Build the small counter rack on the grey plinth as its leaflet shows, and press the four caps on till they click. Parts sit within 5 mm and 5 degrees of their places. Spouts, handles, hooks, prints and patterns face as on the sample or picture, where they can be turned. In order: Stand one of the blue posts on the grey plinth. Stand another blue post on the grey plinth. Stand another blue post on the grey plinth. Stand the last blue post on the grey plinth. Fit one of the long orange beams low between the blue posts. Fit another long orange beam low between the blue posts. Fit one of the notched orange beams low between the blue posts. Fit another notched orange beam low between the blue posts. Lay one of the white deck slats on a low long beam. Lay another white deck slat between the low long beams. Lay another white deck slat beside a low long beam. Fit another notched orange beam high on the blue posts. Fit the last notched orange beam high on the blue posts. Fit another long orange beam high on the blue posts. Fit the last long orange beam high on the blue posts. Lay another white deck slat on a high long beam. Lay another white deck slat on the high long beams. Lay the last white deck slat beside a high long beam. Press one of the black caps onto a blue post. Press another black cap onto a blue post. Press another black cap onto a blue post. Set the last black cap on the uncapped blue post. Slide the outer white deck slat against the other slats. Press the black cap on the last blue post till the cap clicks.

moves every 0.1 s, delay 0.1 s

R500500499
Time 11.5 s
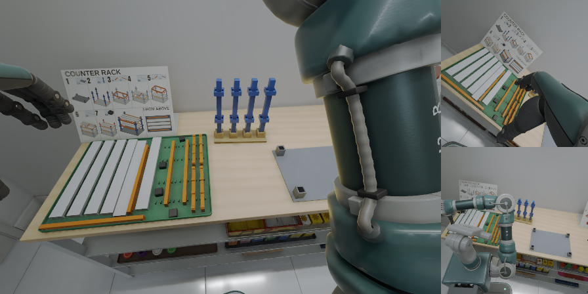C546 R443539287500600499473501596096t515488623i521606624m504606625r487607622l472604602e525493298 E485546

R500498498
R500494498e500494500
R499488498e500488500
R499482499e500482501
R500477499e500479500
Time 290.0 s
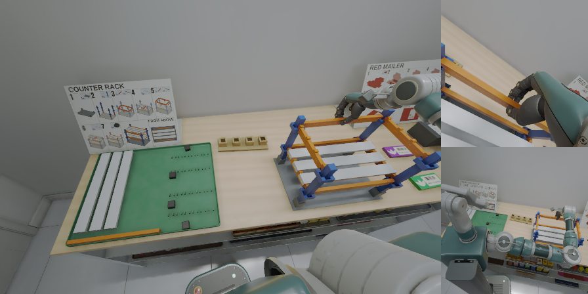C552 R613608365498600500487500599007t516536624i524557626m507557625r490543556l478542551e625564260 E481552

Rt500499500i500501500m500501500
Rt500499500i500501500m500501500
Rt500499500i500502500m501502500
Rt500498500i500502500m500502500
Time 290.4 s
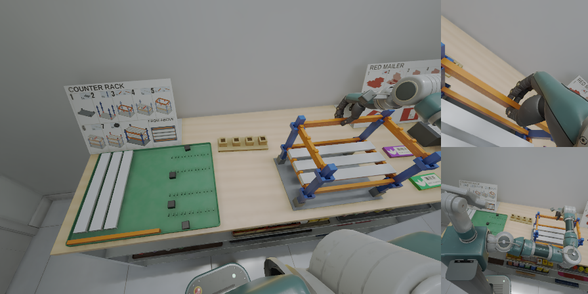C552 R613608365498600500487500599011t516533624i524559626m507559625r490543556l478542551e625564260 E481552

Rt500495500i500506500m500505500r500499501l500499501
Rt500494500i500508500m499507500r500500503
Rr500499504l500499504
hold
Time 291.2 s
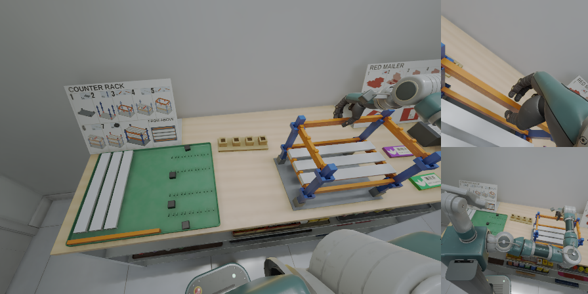C552 R613608365498600500487500599026t515527624i524568626m506567625r490540564l479539558e625564260 E481552

R499485499r500500502
R499473498
R498465498r500501501
R498469498
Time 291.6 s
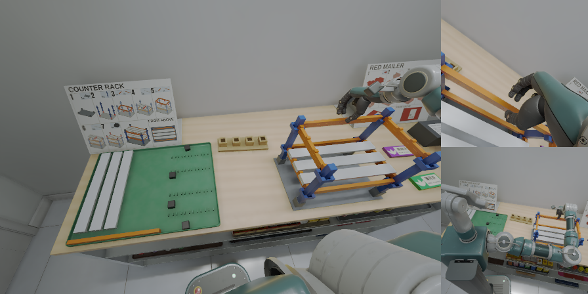C552 R613599365499600500488500599026t515527624i524568626m506567625r490540566l479539560e625563261 E481552

R499478499
R500489499
hold
hold
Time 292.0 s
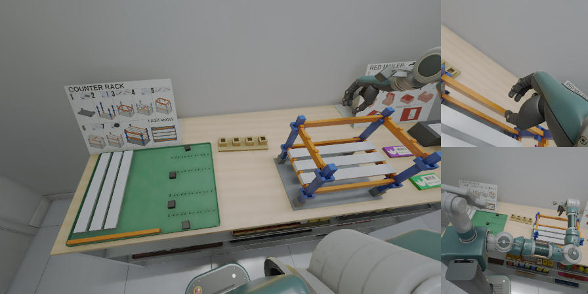C552 R613593365499600500487500599026t515527624i524568626m506567625r490540566l479539560e625562263 E481552

hold
hold
hold
R498500499
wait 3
B499503496
B496513486
B492527472
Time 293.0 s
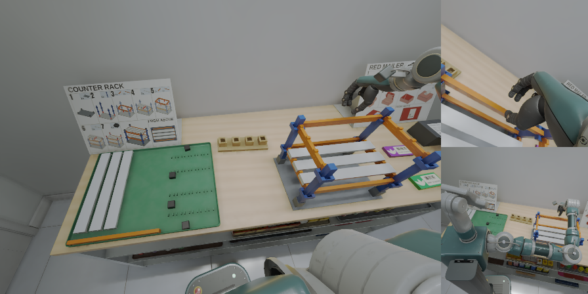C552 R613594365498600499487501599026t515527624i524568626m506567625r490540566l479539560e624562262 E481552

B489542458
B486553447
B484560440
B484562438
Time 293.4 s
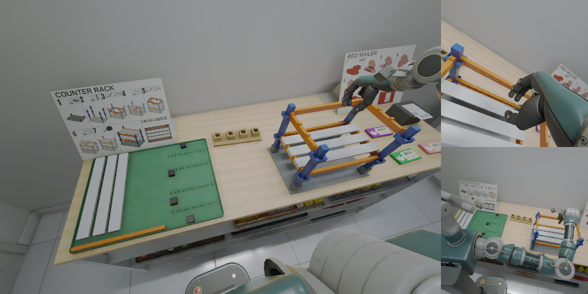C552 R612593365499600500487500599026t515527624i524568626m506567625r490540566l479539560e625563262 E481552

B485560439
B487555445
B489545454
R500501501 B492532467
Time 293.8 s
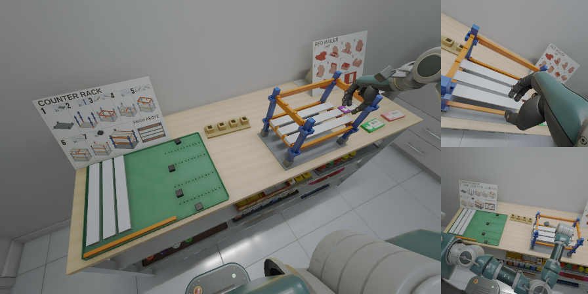C552 R613593366499600500487500599026t515527624i524568626m506567625r490540566l479539560e626563264 E481552

B495517482
hold
hold
hold
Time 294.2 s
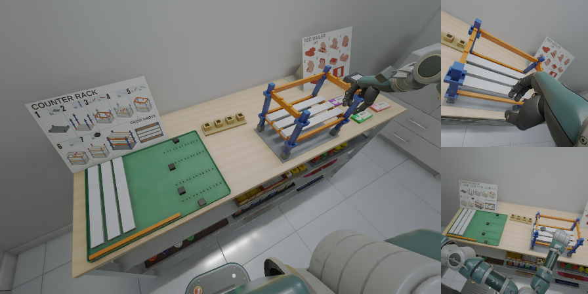C552 R614593366498600500488500599026t515527624i524568626m506567625r490540566l479539560e626562263 E481552

hold
hold
hold
hold
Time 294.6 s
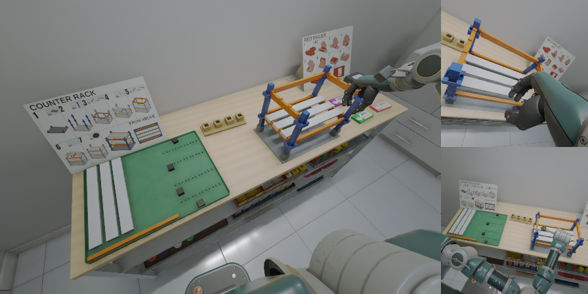C552 R613593365499600500487500599026t515527624i524568626m506567625r490540566l479539560e625562263 E481552

hold
hold
hold
R493499497t500502500i500497499m500498500
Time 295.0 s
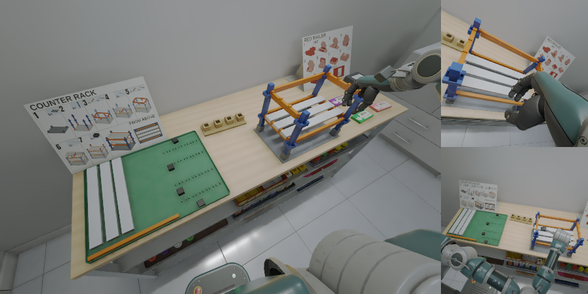C552 R613593365499600500487500599026t515527624i524568626m506567625r490540566l479539560e625562262 E481552

R484498495500499500500t500504499i499496499m500498499
R471497491499498500500t500501500i500498500m500499500
R459496489499498500500t500504499i499498499m500498499
R449496487499497499500t500509498i499496499m500495499r500500497l500500498
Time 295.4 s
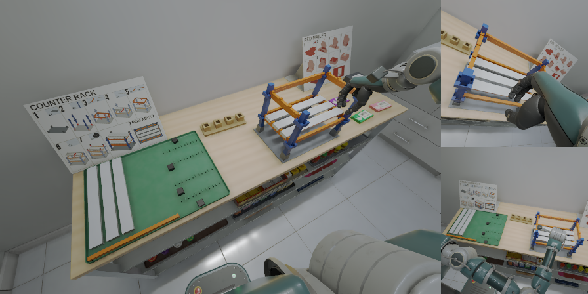C552 R603593363499600499486501599020t516530624i524564625m506565625r490540566l479539560e625562262 E481552

R444496486499497500500t499499500i500501500m500500501r500500501l501500500e499500505
R442497485499497500500t499496501m500502501r500500501l500500501
R443498485499497500500l500500501
R446501486498497500500
